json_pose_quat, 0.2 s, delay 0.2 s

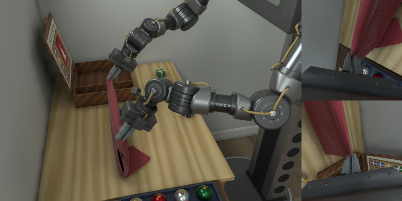R 665 -174 967, 63 0 -78, 78 0 63, 4. L 666 206 966, 63 0 -78, -78 0 -63, 6. Base. Camera 696 912 1610, -15 -80 -58, -98 20 -2
{"right": {"position": [0.665, -0.174, 0.967], "rotation": [0.237, 0.666, 0.667, 0.235], "gripper": 0.004}, "left": {"position": [0.666, 0.206, 0.966], "rotation": [0.236, -0.665, 0.668, -0.234], "gripper": 0.006}, "base": [0.000, 0.000, 0.000]}

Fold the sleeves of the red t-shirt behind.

{"right": {"position": [0.689, -0.174, 0.942], "rotation": [0.232, 0.668, 0.668, 0.232], "gripper": 0.001}, "left": {"position": [0.690, 0.206, 0.942], "rotation": [0.230, -0.667, 0.669, -0.232], "gripper": 0.007}}
